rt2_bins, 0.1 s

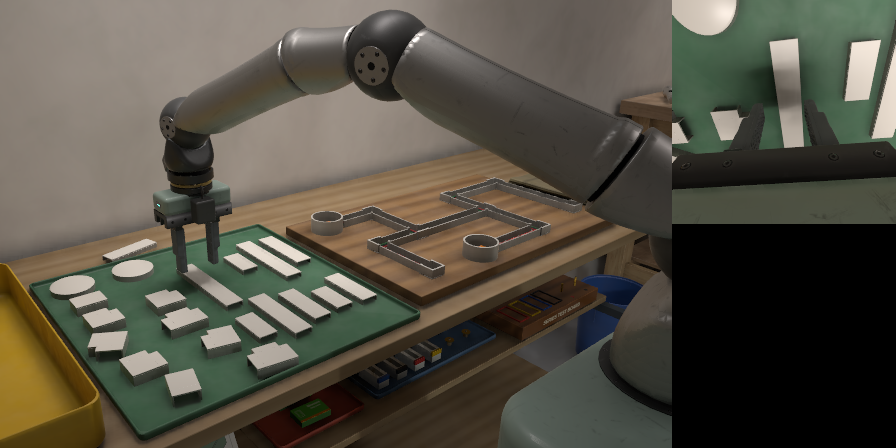R 688 241 52, 0 0 -100, -1 -100 0, 44. Camera -166 642 477, 72 -58 -37, -63 -78 1

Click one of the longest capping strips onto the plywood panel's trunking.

0 125 127 130 127 127 129 154
